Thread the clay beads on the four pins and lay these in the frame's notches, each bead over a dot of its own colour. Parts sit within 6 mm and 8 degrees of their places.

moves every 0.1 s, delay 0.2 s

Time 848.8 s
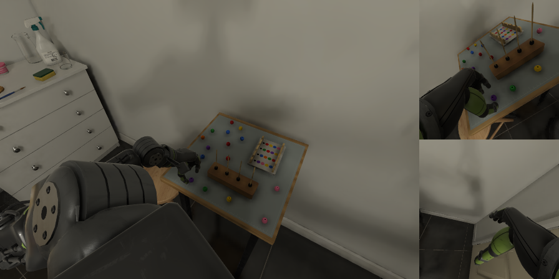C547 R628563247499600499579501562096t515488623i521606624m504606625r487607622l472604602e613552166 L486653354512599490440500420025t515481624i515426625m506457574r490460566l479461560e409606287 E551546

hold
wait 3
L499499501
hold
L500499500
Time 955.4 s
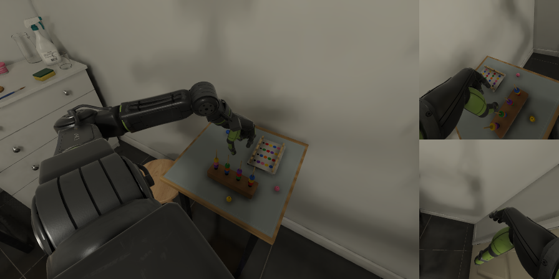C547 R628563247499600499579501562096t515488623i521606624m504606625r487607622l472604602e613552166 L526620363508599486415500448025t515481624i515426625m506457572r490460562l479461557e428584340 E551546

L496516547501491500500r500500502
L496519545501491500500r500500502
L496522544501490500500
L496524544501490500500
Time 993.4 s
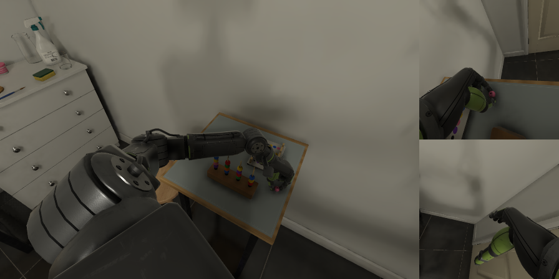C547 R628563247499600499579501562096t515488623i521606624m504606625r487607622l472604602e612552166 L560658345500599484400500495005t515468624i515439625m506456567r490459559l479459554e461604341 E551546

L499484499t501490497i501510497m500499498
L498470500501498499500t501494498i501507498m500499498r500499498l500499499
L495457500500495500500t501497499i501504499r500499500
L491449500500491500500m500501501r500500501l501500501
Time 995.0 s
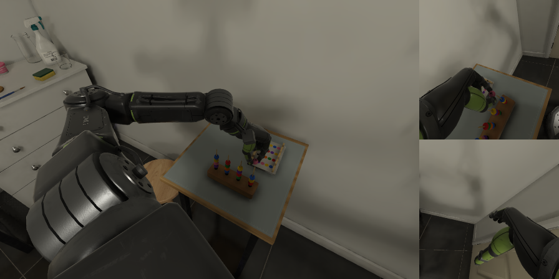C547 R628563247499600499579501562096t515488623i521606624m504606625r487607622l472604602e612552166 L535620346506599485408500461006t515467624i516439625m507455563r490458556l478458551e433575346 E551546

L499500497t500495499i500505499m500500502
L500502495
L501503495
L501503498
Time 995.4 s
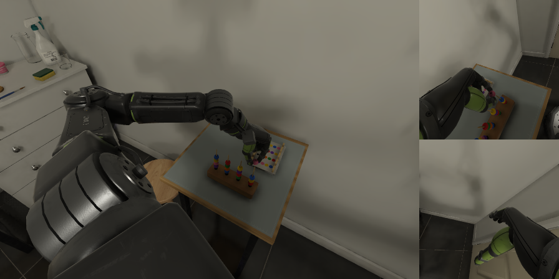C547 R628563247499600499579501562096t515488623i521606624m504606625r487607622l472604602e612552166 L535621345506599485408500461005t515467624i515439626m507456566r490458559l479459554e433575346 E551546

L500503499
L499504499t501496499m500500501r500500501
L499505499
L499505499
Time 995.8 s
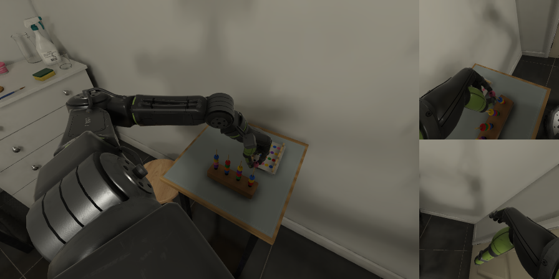C547 R628563247499600499579501562096t515488623i521606624m504606625r487607622l472604602e612552166 L535623344506599485408500461005t515467624i515439626m507456567r490458560l479459554e433577345 E551546

L500510500t500496499
L500517500
L499522499
L499521499
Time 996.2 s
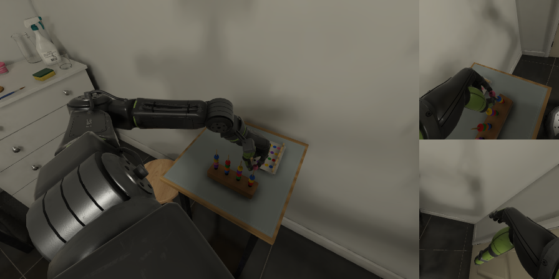C547 R628563247499600499579501562096t515488623i521606624m504606625r487607622l472604602e612552166 L536628344506599485408500461005t516467624i515439626m507456567r490458560l479459554e433579345 E551546

L500515499
L500506499
hold
hold
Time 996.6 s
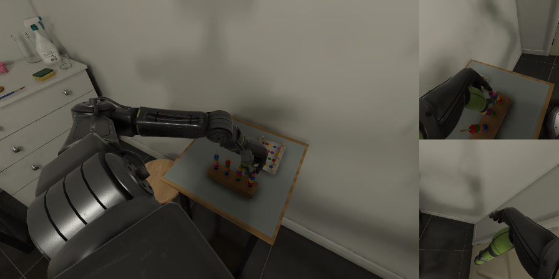C547 R628563247499600499579501562096t515488623i521606624m504606625r487607622l472604602e612552166 L536635344506599485408500461005t516467624i515439626m507456567r490458560l479459554e434582344 E551546

hold
Lt499498499i500502499m500500501
Lt499508502i499490502m500500502
Lt500521502i499475502m500501503r500501502l500501501
Lt500536501i499469501m500500505r500502503l500500502
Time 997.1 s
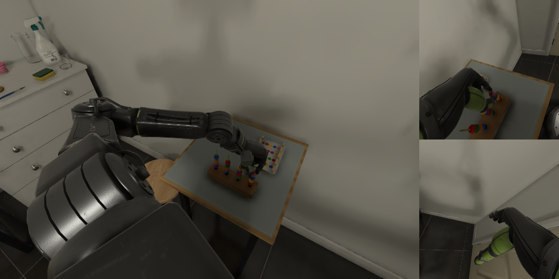C547 R628563247499600499579501562096t515488623i521606624m504606625r487607622l472604602e612552166 L536634344506599485408500461008t515469625i515437626m507456568r490458560l479459554e434581344 E551546

Lt501536497i500473498m499500505r500502504l500500502
Lt500524496i501479496l500500502
Lt500511497r500500502
Ll500500502
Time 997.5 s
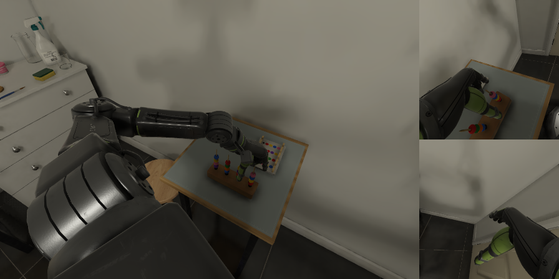C547 R628563247499600499579501562096t515488623i521606624m504606625r487607622l472604602e612552166 L536634344506599485408500461064t515508624i515402626m506456574r490461564l478460557e434581344 E551546

Lr500499501
Ll500500501
Ll500501501e500507497
Le500516493
Le501520491
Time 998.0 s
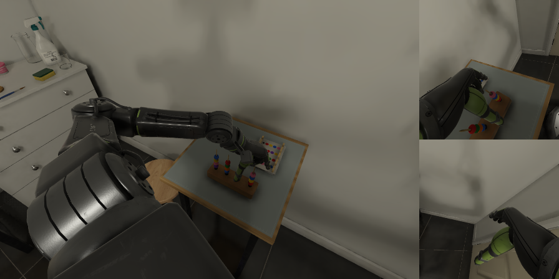C547 R628563247499600499579501562096t515488623i521606624m504606625r487607622l472604602e612552166 L536634344506599485408500461071t515512623i515395624m506456574r490460566l478460559e434583343 E551546

Le502523489
L500499499l501500500e503525488
Lt500498501i500501501e504526487
L499493499t500485501i500512501e504518491
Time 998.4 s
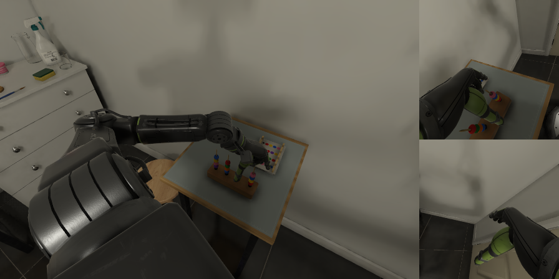C547 R628563247499600499579501562096t515488623i521606624m504606625r487607622l472604602e612552166 L536635344506599485408500461071t515512623i515395624m506456574r490460566l478461559e434592339 E551546

L499484499t500484501i500511501
L498477501500500499500t500489500i500514495
L496476502499499498500t500494495i500512487
L491480505496498496500t501490488i501513483
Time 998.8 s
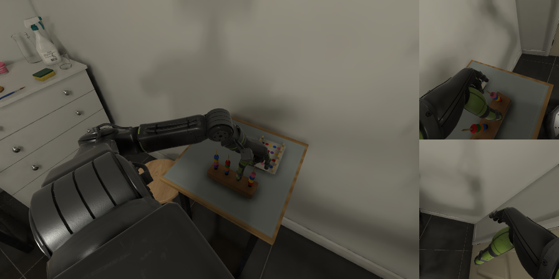C547 R628563247499600499579501562096t515488623i521606624m504606625r487607622l472604602e612552166 L536631344506599485408500461054t515500625i515406625m506456574r490460566l479461559e435596337 E551546

L484487509492496493500t501489483i501510488
L480492512489495490500t500491487i501510495
L478495513489494489500t500489493i501510499
L478497514489494488500t501490498i502512500
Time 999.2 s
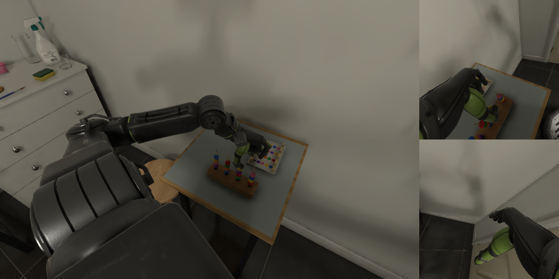C547 R628563247499600499579501562096t515488623i521606624m504606625r487607622l472604602e612552166 L532623347513597480409503458033t516487614i516423609m506456574r490460566l479461559e428589337 E551546

L479499513488494488500t502489499i501505500
L479500512488493489500i500505500
L479501512489494489500t500495500
L480502511489494488500t499503500i500502499
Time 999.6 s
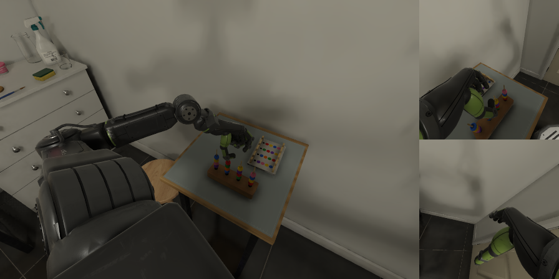C547 R628563247499600499579501562096t515488623i521606624m504606625r487607622l472604602e613552166 L523622353534586463416511447013t517473607i518435608m506456574r490460566l479461559e417594324 E551546

L480502511488494488500t500502499i501504498m500500499r500500499l500500499
L481502511488494489500t500498500i500501500m501500500r500500501l500500501
L481503511489494489500t500499499i500502499r499500500l500501500
L481504510489494488500t500496499i500503499m500500498r500500498l500500499
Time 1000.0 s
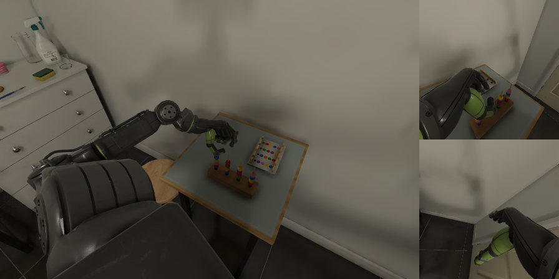C547 R628563247499600499579501562096t515488623i521606624m504606625r487607622l472604602e613552166 L516622357550573454422515439012t517473606i518437607m506457574r490460565l479461559e416601316 E551546

L481504510488494488500t500499500i500501500m500500501r499500500l500500499
L481504511488494489500t500497500i500502500m500500499r500500499
L481504511489494489500t500500501i499497501m500500502r500500501l500500501
L480505511489494489500r500500501
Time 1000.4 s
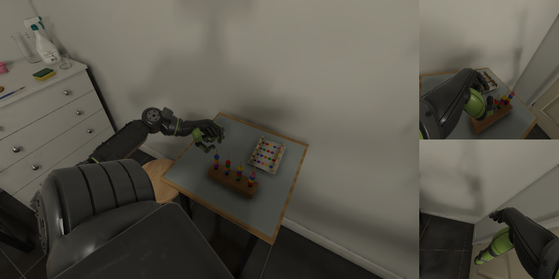C547 R628563247499600499579501562096t515488623i521606624m504606625r487607622l472604602e613552166 L507624363568552448433516428007t517469606i518439607m506457573r490460565l479461558e419610307 E551546

L480506511488494488500
L480507511489494488500i500499500
L480509511489494489500
L482510510490495491500
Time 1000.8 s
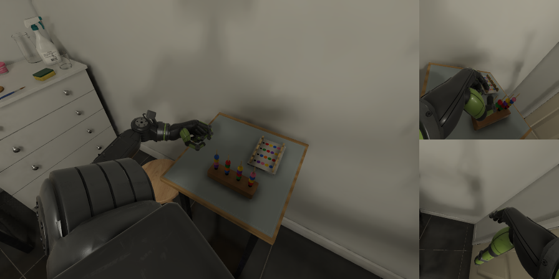C547 R628563247499600499579501562096t515488623i521606624m504606625r487607622l472604602e613552166 L499625368580529448442513419008t517469607i518437608m506457575r490460566l478461559e423615303 E551546

L487509507493496493500
L493506504496498495500
L497502501498499498500
hold
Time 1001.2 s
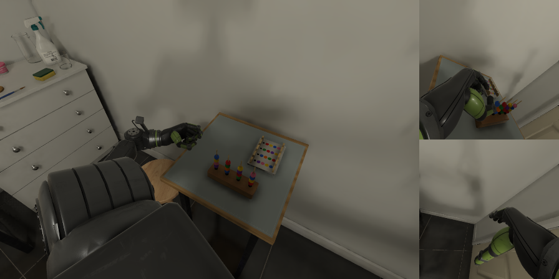C547 R628563247499600499579501562096t515488623i521606624m504606625r487607622l472604602e613552166 L493629372586513450449510414008t517469607i518437608m506457575r490460566l478461559e426617303 E551546

hold
L501499498500500500500
L507500495498501497500
L515500490496501493500
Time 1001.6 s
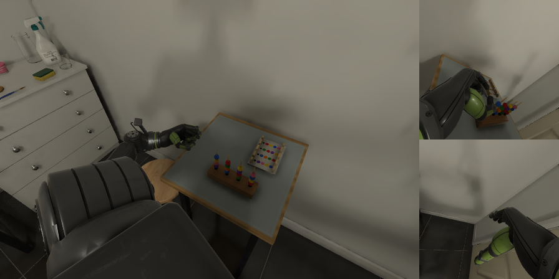C547 R628563247499600499579501562096t515488623i521606624m504606625r487607622l472604602e613552166 L492629373587510451450509414008t517469607i518437608m506457575r490460566l478461559e426618303 E551546

L521500487494501489500e514512492
L524501485492501487500e517513491
L524501485494501489500
L523500486496501492500
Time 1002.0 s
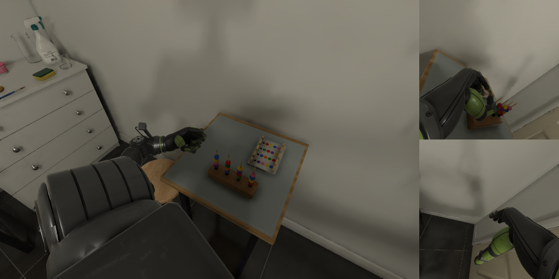C547 R628563247499600499579501562096t515488623i521606624m504606625r487607622l472604602e613552166 L499629368586496449450509414008t517469607i518437608m506457575r490460566l478461559e432622299 E551546

L520499488
L515499490499500499500
L507499494
hold
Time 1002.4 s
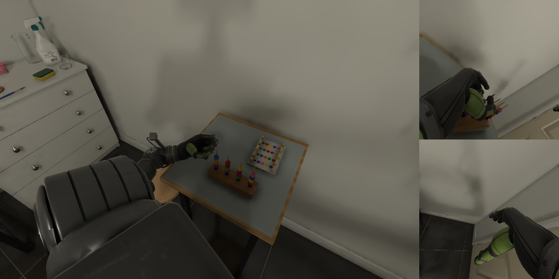C547 R628563247499600499579501562096t515488623i521606624m504606625r487607622l472604602e613552166 L508629363585485449450509414008t517469607i518437608m506457575r490460566l478461559e437626295 E551546

hold
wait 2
L500500500t500495500i500505500
hold
L500500499
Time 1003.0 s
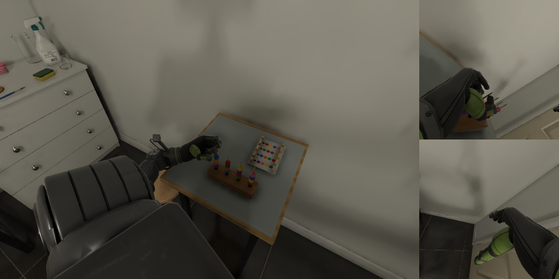C547 R628563247499600499579501562096t515488623i521606624m504606625r487607622l472604602e613552166 L509629362585485449450508414008t517469607i518437608m506457575r490460566l478461559e437626295 E551546

L499500499i500505500
Lt500499500
Lt500499500i500505500
Lt500498500i501505500
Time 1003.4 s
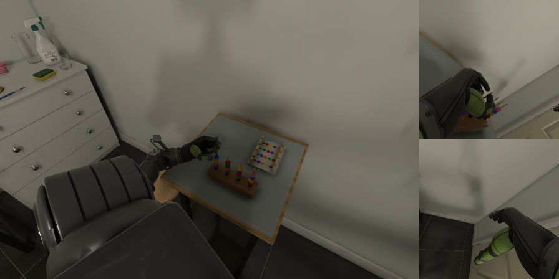C547 R628563247499600499579501562096t515488623i521606624m504606625r487607622l472604602e613552166 L509630362585485449450508414000t517464607i518443608m506457575r490460566l478461559e437626295 E551546

Lt500497500
Lt500497500
Lt500496500
L500495499t500495499
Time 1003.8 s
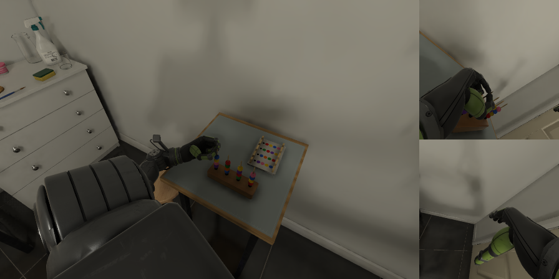C547 R628563247499600499579501562096t515488623i521606624m504606625r487607622l472604602e613552166 L509630362585485449450508414000t517462607i519448608m506457575r490460566l478461559e437626295 E551546

L500492499t500498498i500503498m500500499
Lt501497496i501506496m500500497r500500497l501500497
hold
L499499500t501496497m500500497r500500497
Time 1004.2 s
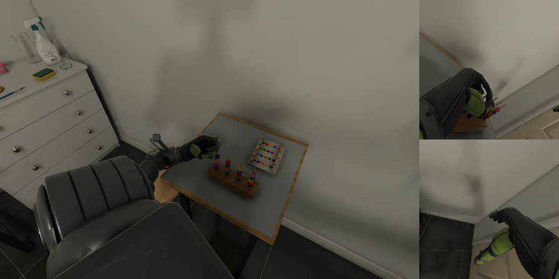C547 R628563247499600499579501562096t515488623i521606624m504606625r487607622l472604602e613552166 L509628362585485449450508414000t517461607i519448608m506457574r490460566l478461559e436626295 E551546

Lt500496498m500500497r500500497l501500498
Lt499497499i500503498m500500497l501500498
Ll500500498
Lt500499499i500501499l500500499
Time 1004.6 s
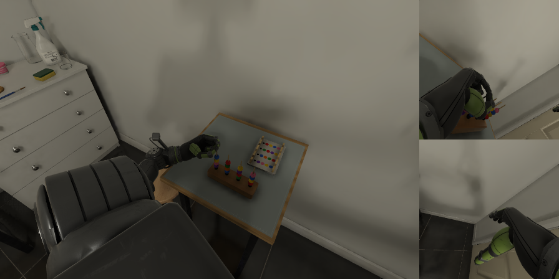C547 R628563247499600499579501562096t515488623i521606624m504606625r487607622l472604602e613552166 L509628362585485449450509414000t518461605i520449608m507457570r490460562l479461556e436626295 E551546

Lt500501500i501500500m500500502r500500501l500500501
Lt500503500i500498500m500500502
Lt500505501i500495500
Lt499510501i498488500m500500501r500500502l500500502
Lt499511501m500500502
Lt499509501m500500503r500500502l500500502
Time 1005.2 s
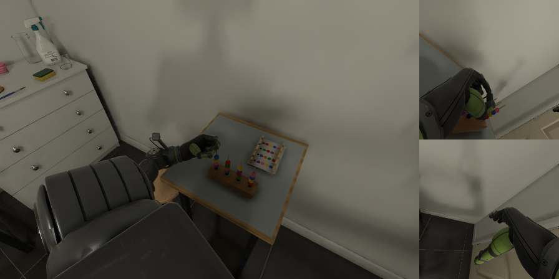C547 R628563247499600499579501562096t515488623i521606624m504606625r487607622l472604602e613552166 L509628362585485449450508414000t519464606i519446607m507457571r490460562l479461556e436626295 E551546

Lt499500500r500500502l500500502
L501501499
L502505499r500500502
L501505500t500498500l501500501
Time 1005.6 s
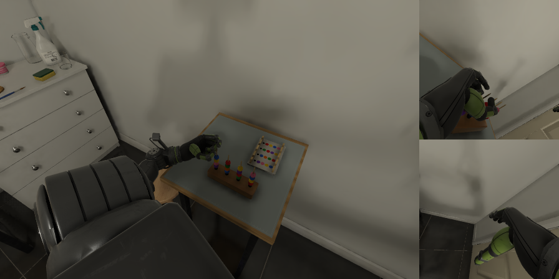C547 R628563247499600499579501562096t515488623i521606624m504606625r487607622l472604602e613552166 L509628362585485449450508414010t518472607i518437608m507457573r490460565l478461558e437626295 E551546

Lm500500501
hold
L500499499
Li500501500
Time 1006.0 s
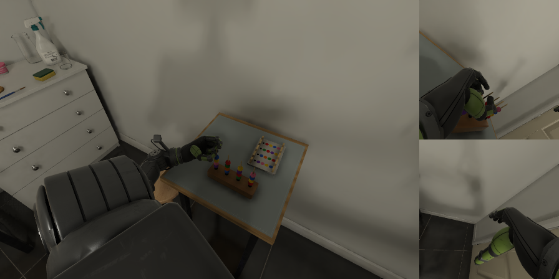C547 R628563247499600499579501562096t515488623i521606624m504606625r487607622l472604602e613552166 L510630362585485449450508414008t517469607i518437608m507457574r490460566l479461560e438627295 E551546

Lt500496500i500505500
L499498499
Lt500496500i501505500
Li501505500
Lt500498500i501505500
Lt500503500i500505500
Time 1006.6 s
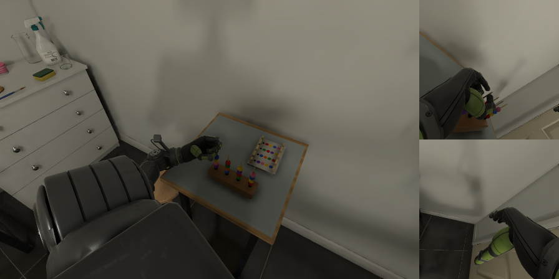C547 R628563247499600499579501562096t515488623i521606624m504606625r487607622l472604602e613552166 L510630362585485449450508414001t517465607i518442608m507457574r490460566l479461560e437627295 E551546

Lt500502500i500501500
Lt500498498i500502498m500500499r500499499l500500499
Lt500496500i500502500m499500500r500499500l499500500
Lt500495500l500500501
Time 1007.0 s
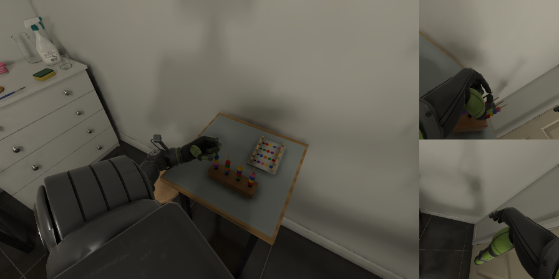C547 R628563247499600499579501562096t515488623i521606624m504606625r487607622l472604602e613552166 L510630362585485449450508414000t517466607i519446608m507457574r490460566l479461560e437627295 E551546

Lt500496501l500500501
Lt500499499i500502499l501500500
Lt501498497i501503497m500500497r500500497l500500497
Ll501500497
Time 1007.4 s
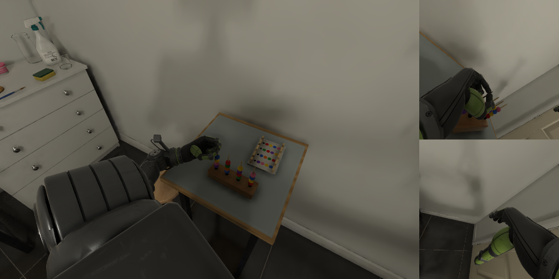C547 R628563247499600499579501562096t515488623i521606624m504606625r487607622l472604602e613552166 L510630362585485449450508414000t517462607i519447608m506457574r490459566l479461560e437627295 E551546

Lt500497499i500503499m500500497r500500497
Li500503499m500500497r500500497l501500498
Lm500500497l500500498
Lm500500497r500500497l500500498
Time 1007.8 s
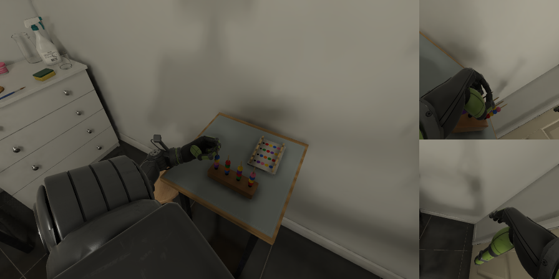C547 R628563247499600499579501562096t515488623i521606624m504606625r487607622l472604602e613552166 L510630362585485449450508414000t518462605i519448607m506457571r490459563l479461557e437627295 E551546

Lm500500497l500499498
Lr500499498l500499498
Li501504498m500499498
Lt500496498r499499498l500499499
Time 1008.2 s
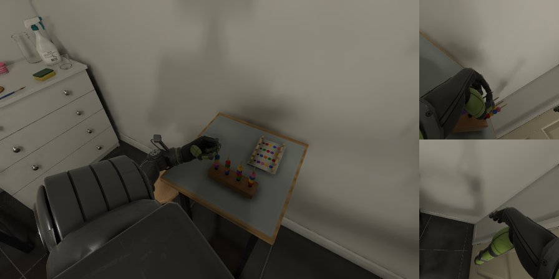C547 R628563247499600499579501562096t515488623i521606624m504606625r487607622l472604602e613552166 L510630362585485449450508414000t518462606i519448608m506457567r490460560l479460554e437627295 E551546

L500497499m500499498l500499499
L500494499r500499498l500499499
L500494500r500499499
L500496500l500500499
hold
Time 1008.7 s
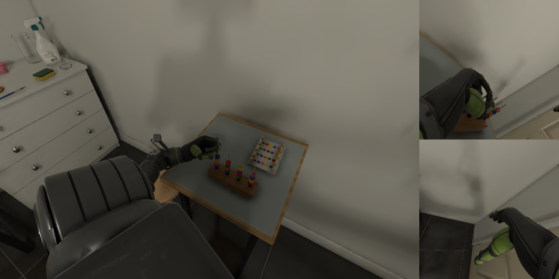C547 R628563247499600499579501562096t515488623i521606624m504606625r487607622l472604602e613552166 L510628362585485449450508414000t518462606i520449608m506455564r490458557l478459552e437626295 E551546

L499499499m500500499r500499499
hold
hold
L500489499
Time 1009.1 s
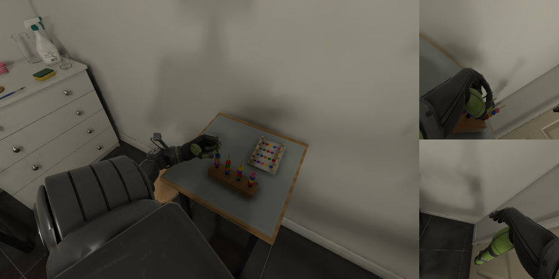C547 R628563247499600499579501562096t515488623i521606624m504606625r487607622l472604602e613552166 L510628362585485449450508414000t518462606i520449608m506455564r490457557l478459552e437626295 E551546

L500479500
L501474500501500500500
L504475500501500502500e489494503
L510484500503500505500e490493507
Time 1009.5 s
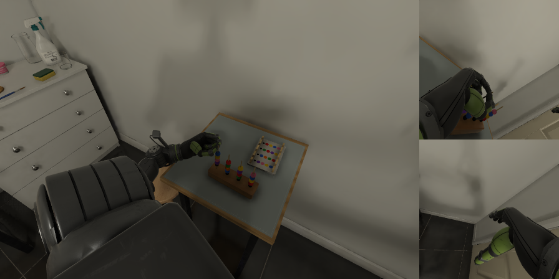C547 R628563247499600499579501562096t515488623i521606624m504606625r487607622l472604602e613552166 L510622362585485449450508414000t518462606i520449608m506456563r490457557l478459552e435625294 E551546

L517494501506500509500
L521503502507500512500
L524506503508500515500
L524507502509500516500
